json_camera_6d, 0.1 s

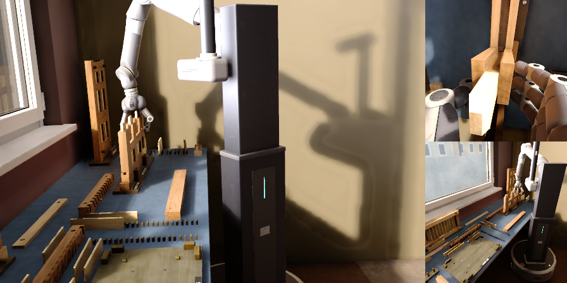R -350 -52 2023, 17 96 20, -98 18 -1, 47, tips 0 -32 176, 30 38 178, 0 39 178, -30 39 178. Base. Camera 529, -4 -98 -21
{"arm": {"position": [-0.350, -0.052, 2.023], "rotation": [0.042, 0.193, -0.980, -0.984, 0.178, -0.007], "gripper": 0.047, "thumb": [0.000, -0.032, 0.176], "index": [0.030, 0.038, 0.178], "middle": [0.000, 0.039, 0.178], "ring": [-0.030, 0.039, 0.178]}, "base": [0.000, 0.000, 0.000]}

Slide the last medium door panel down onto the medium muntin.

{"arm": {"position": [-0.351, -0.063, 2.020], "rotation": [0.041, 0.193, -0.980, -0.984, 0.179, -0.007], "gripper": 0.047, "thumb": [0.000, -0.031, 0.176], "index": [0.030, 0.039, 0.178], "middle": [0.000, 0.039, 0.178], "ring": [-0.030, 0.039, 0.178]}, "base": [0.000, 0.000, 0.000]}
